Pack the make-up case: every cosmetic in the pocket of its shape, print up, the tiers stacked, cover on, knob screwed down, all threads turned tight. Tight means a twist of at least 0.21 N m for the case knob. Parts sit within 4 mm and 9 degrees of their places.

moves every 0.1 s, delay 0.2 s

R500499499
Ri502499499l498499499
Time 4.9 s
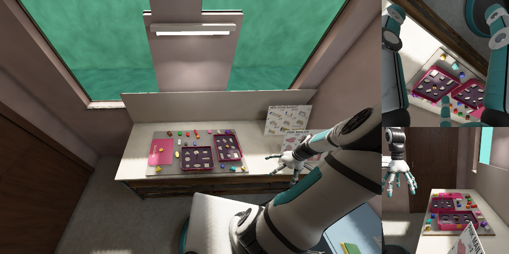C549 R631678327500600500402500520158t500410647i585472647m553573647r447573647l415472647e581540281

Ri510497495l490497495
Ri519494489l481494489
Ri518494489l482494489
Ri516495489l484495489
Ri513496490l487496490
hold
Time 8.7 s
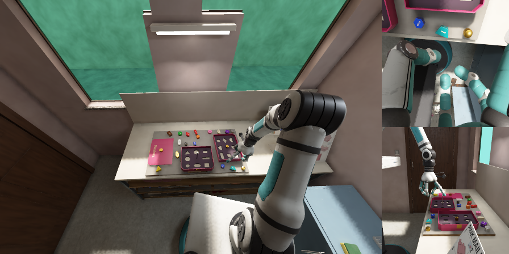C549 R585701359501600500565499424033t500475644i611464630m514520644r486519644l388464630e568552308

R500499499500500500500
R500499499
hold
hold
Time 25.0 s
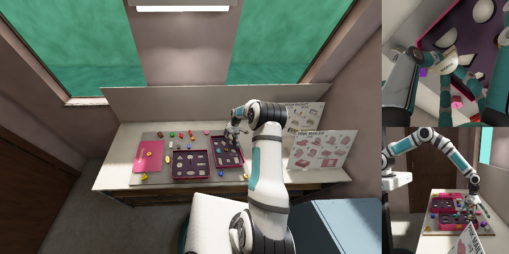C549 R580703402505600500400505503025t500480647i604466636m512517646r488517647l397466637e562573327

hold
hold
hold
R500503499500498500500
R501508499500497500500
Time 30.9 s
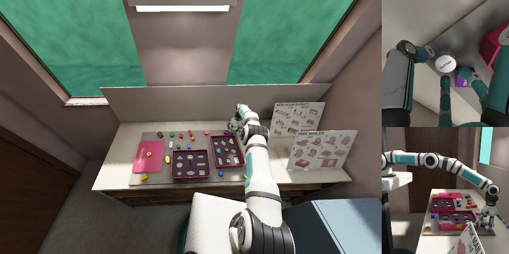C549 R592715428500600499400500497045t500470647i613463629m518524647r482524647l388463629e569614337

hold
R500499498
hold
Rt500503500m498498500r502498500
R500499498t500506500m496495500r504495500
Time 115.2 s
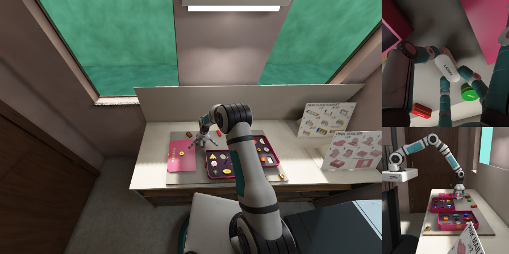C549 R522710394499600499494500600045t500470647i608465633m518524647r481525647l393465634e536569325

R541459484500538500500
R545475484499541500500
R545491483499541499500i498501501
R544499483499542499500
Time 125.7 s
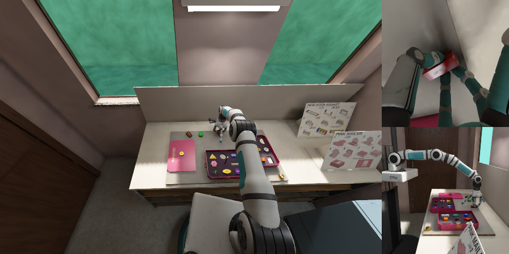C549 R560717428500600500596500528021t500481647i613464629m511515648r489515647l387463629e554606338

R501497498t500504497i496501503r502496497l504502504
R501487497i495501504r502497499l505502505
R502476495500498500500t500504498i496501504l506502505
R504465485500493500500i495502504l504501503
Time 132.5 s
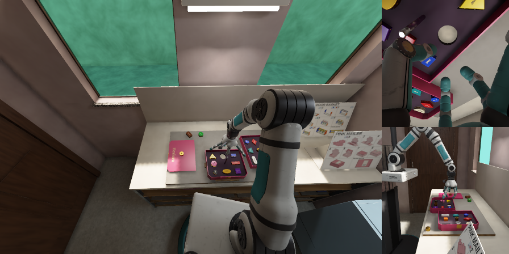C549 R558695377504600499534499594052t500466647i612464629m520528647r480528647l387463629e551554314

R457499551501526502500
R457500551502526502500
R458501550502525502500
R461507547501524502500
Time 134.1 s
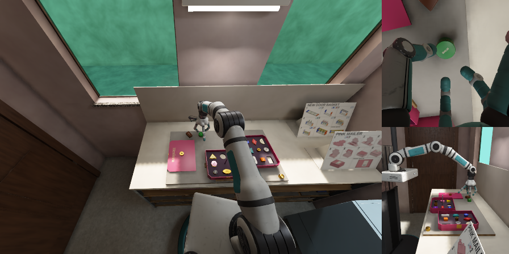C549 R520703422500600500590500543052t500466647i612464629m520528647r480528647l387463629e535590334

R501521499
R501518499
R501513499
R501508499
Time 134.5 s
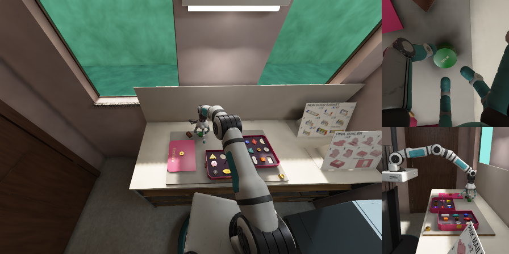C549 R521712422500600500590500543052t500466647i612464629m520528647r480528647l387463629e535597336

R500503499
hold
hold
hold
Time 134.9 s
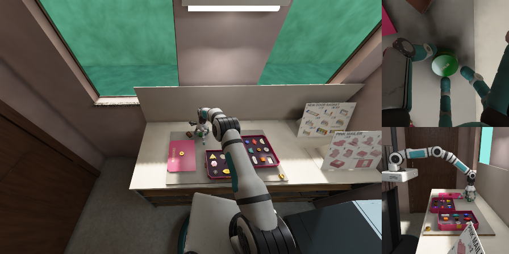C549 R521717422500600500590500543052t500466647i612464629m520528647r480528647l387463629e535600337

hold
R501499499t500503500m498498500r501498500
R501500499t500506500m496495500r503496500
Rr503496500
Rt500506500m496495500r503496500
Rt500506500m496495500r503496500
Rt500506500m496495500r503496500
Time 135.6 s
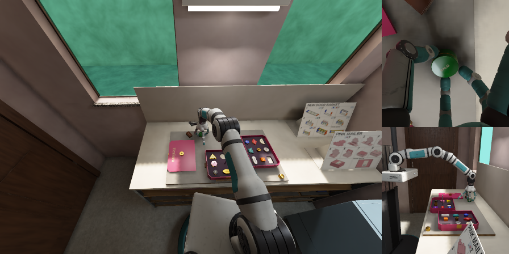C549 R521717422500600500590500543044t500470647i612464629m518524647r482525647l387463629e535600337

Rt500503498m498497498r501498499
R501497498t500504497i498500502m498497497r502497498l503501503
R502488496i497501503l505502504
R505476492500501500500t500504498
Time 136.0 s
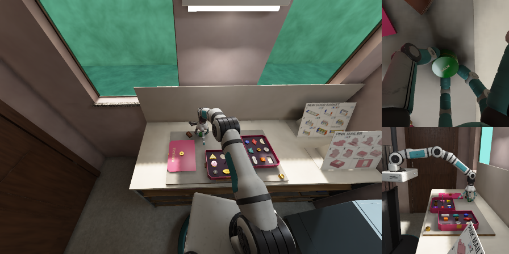C549 R521717423500600500590500543039t500473648i612464629m516522648r483523648l387463629e535600337

R514467481500504500500i495502504m498497499r502498499l503501503
R524466467500507500500i495502504l504501503
R533477456500510500500
R537492449500511500500
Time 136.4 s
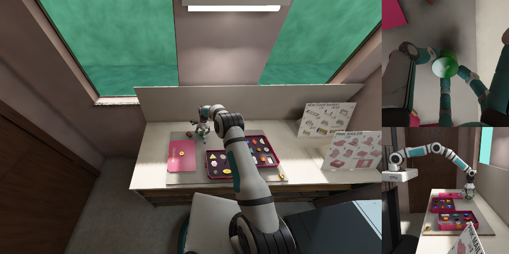C549 R525707416500600500592500539039t500473647i608465633m516522647r483523647l391465633e538582332

R539499446499512500500i497501502l502501501
R539500445499512500500
R539499445499512500500
R538499447499511500500
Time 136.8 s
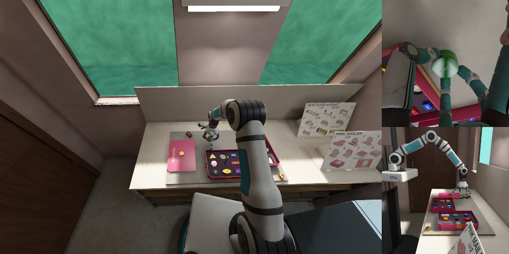C549 R541703394500600500597500522039t500473647i605466636m516522647r484523647l396466636e546564323

R533500453500510500500
R527500462500508500500
R517500476499505499500
R508501489
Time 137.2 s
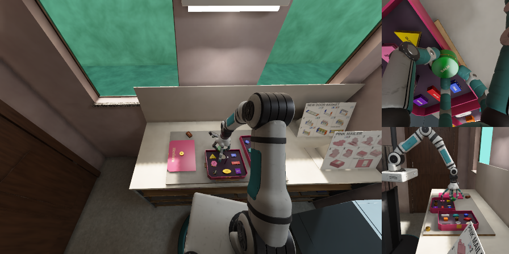C549 R556703373499600501600501506039t500473647i603467636m516522647r484523647l397467636e553555315

R502500496499501500500
hold
hold
hold
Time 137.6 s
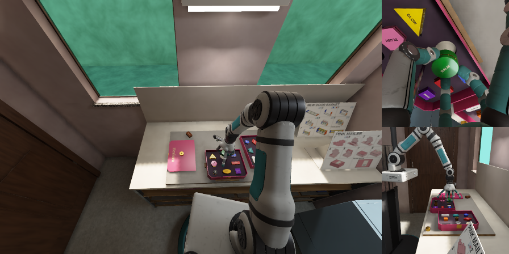C549 R559704368500600500600500502039t500473647i603467636m516522647r484523647l397467636e554555314

R501503500
R501508500
R501512500
R501513499
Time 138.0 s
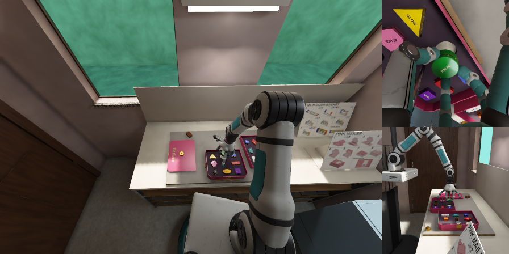C549 R559705369500600500600500502039t500473647i603467636m516522647r484523647l397467636e554555315

R501512499501500500500
R501511499
R501509500
R500507499
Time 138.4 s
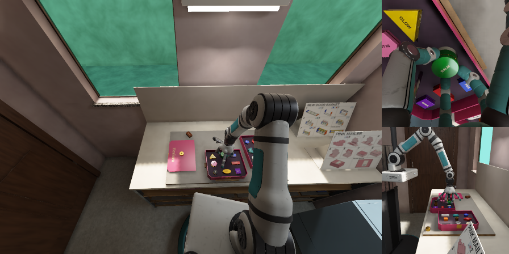C549 R559711368500600500600500502039t500473647i603467636m516522647r484523647l397467636e555559318

R500504498
R501503499
hold
hold
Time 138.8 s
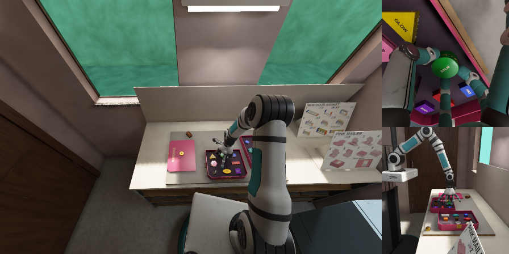C549 R559714369500600500600500503039t500473647i603467636m516522647r483523647l397467636e555562320

hold
Rt500502499m499498499r501499499
Rt500499500m500499500r500499500
Rm500501500r500501500
Rm501501500r499501500
Rt500499500m501502500
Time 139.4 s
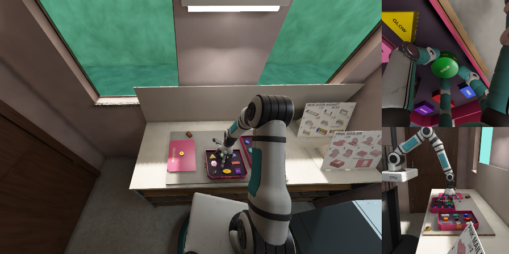C549 R559714369500600500600500503041t500471647i603467636m516522647r483523647l397467636e555562320

Rr499502500
Rt500498500
Ri503499498m501501500l497499498
Ri506498496r500500499l494498496
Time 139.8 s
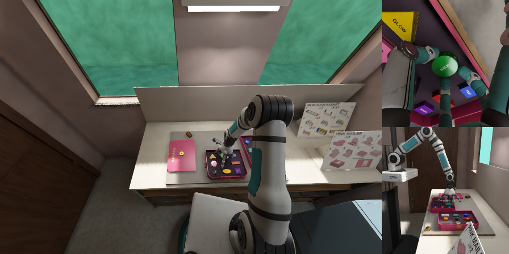C549 R559714369500600500600500502044t500470647i603467636m517524647r482525647l397467636e555562321

Ri506498496r500499500l493498495
Ri506498495l494498495
hold
Ri503499497
R500494499t500497500m502502500r499502500
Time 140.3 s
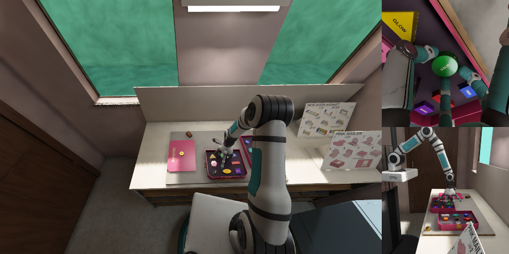C549 R559714369500600500600500502045t500469647i610465632m518525647r482525647l390465632e555562321

R500484499t500494500m504505500r497505500l499499499
R498475501500498500500t500491500m506508500r495508500
R494470504500493500500t500491500m506508500r494508500
R485475512500485500500
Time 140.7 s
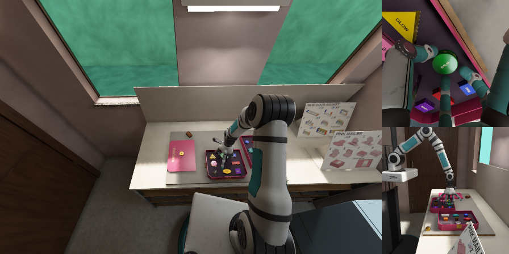C549 R559711369500600500600500502049t500467647i612464629m519526647r481526647l388464630e555559319

R474487522500474500500
R465497530500466500500
R460500533500462500500
R459499533500460500500
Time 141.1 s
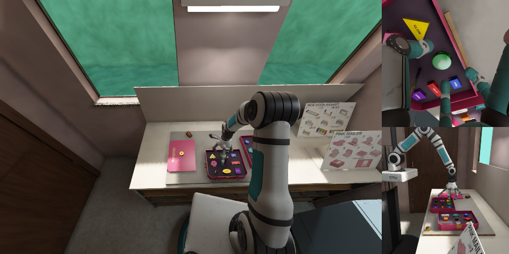C549 R550702377500600500594500533068t500458647i613464629m525534647r475534647l387463629e548557317

R459499533500459500500
R459499533500459501500
R459499533500459501500
R459499534501460501500
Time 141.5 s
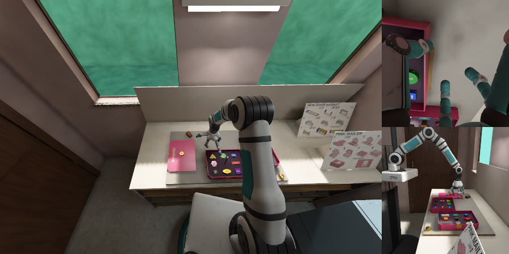C549 R534702390501600500564500577068t500458647i613464629m525534647r475534647l387463629e541563322

R459499534501460501500
R459499533501459500500
R459499533501459500500
R461499532500462501500
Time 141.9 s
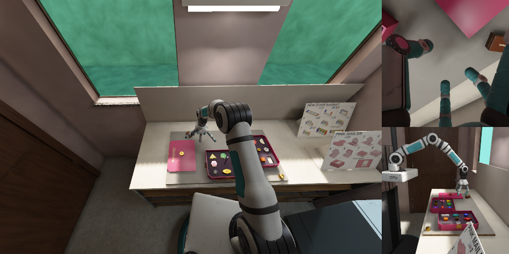C549 R516702405500600500507500600069t500458647i613464629m525534647r475534647l387463629e532575328

R465499529500465501500
R474498521501473501500
R485498512501485500500
R493498505501493500500
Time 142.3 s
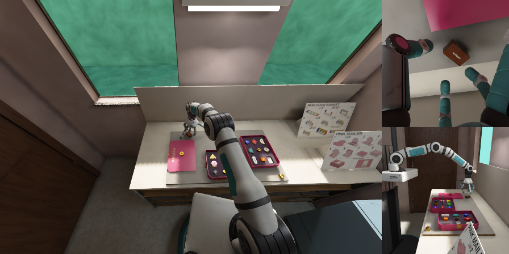C549 R497702421500600499445501584069t500458647i613464629m525534647r475534647l387463629e523596333

R499498501
hold
hold
hold
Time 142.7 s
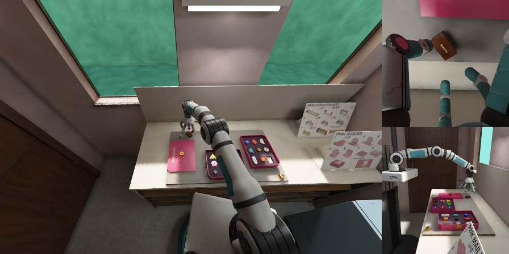C549 R494702423500600500437501578069t500458647i613464629m525534647r475534647l387463629e522599334

R501506499
R501513499500501500500
R501519498
R501521498501501501500
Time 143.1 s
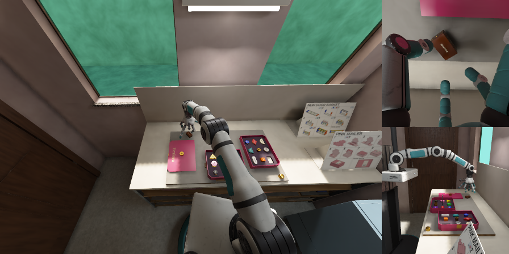C549 R494703424500600500437500578069t500458647i613464629m525534647r475534647l387463629e522600334

R501522498
R501519499
R501513499
R501507499
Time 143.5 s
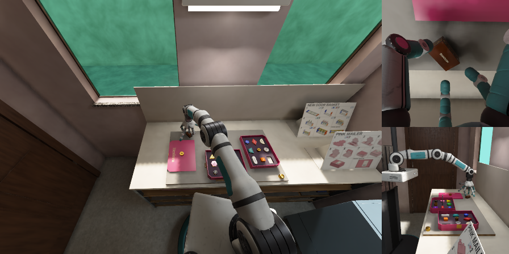C549 R494712423500600500438500579069t500458647i613464629m525534647r475534647l387463629e522606335

R501502498
R501500498
hold
hold
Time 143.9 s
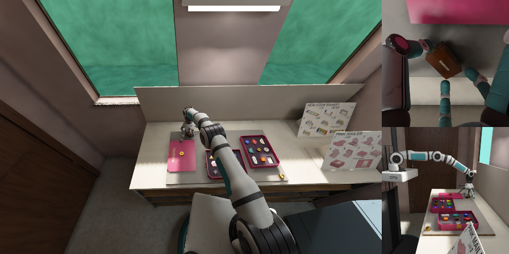C549 R494717423500600500438500579069t500458647i613464629m525534647r475534647l387463629e522610335

R501499499t500504500m497496500r503497500
Rt500506500m496495500r504495500
hold
Rt500506500m496495500r503495500
Rt500506500m496495500r503495500
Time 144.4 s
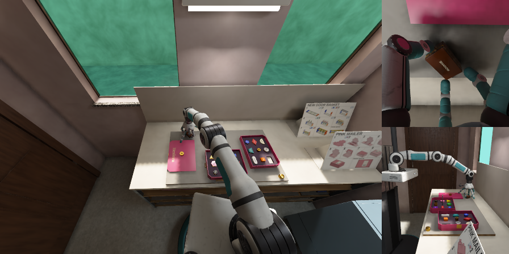C549 R494717423500600500438500579061t500462647i613464629m523531647r478531647l387463629e522610335

Rt500501499m499499499r503495499
Rt500503498m498496498r502498499
R501497498t500505498i497501503m497496498l503501503
R503487497i495501504l504502504
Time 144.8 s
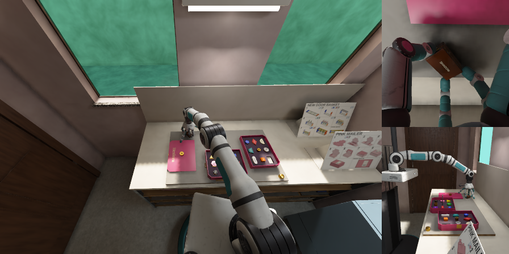C549 R494717423500600500438500579056t500463647i613464629m521530648r479528647l387463629e522610335

R509474496500501500500i495501505
R523466491500503500500i494502505r502498499
R538467484499504500500
R552478478499506500500
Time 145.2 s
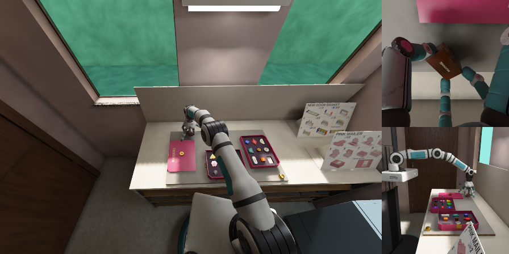C549 R497710422500600500439500579055t500464647i609465633m521530647r479528647l391465632e523604334

R560491475499507500500i498501501m498495499l501500501
R564498474499507499500
R564499474499507499500
R564499474499507500500
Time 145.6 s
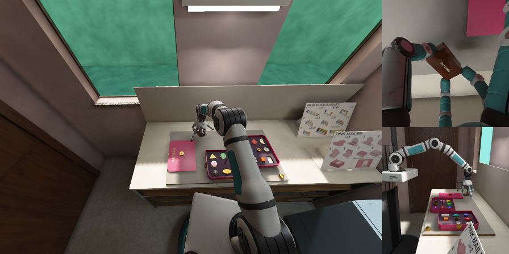C549 R524703411500600499448500586055t500464647i604467636m522530647r480528647l392465633e537579330

R564499474499507500500
R564499474499507499500
R563499474499508499500
R563499474499508499500
